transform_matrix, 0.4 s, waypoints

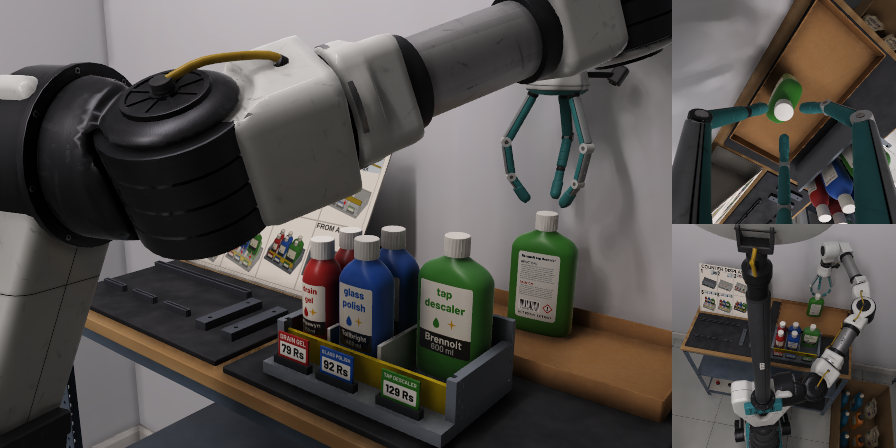R 663 -396 1022, -1 0 -100, -97 22 1, 50, tips 0 -31 199, 27 16 200, -27 16 200. Base. Camera -334 -478 1232, 89 37 -26, 38 -92 0
matrix: -0.225 -0.974 -0.012 0.663 -0.974 0.225 0.004 -0.396 -0.001 0.013 -1.000 1.022; gripper: 0.050; thumb: 0.000 -0.031 0.199; index: 0.027 0.016 0.200; middle: -0.027 0.016 0.200
base: 0.000 0.000 0.000

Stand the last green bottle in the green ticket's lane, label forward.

matrix: -0.219 -0.976 -0.003 0.665 -0.976 0.219 -0.002 -0.397 0.002 0.003 -1.000 1.018; index: 0.027 0.016 0.199
